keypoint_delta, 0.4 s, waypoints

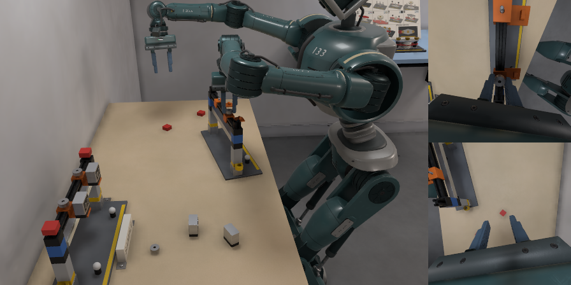R -195 477 1352, 7 97 -25, -96 0 -26, 43. L 43 531 1116, 0 100 -1, 100 0 6, 23. Base. Camera 734, -1 51 86, 100 1 0

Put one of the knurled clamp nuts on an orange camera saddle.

R500500500500500500500500500 L501500499469499483529500519 B500500500
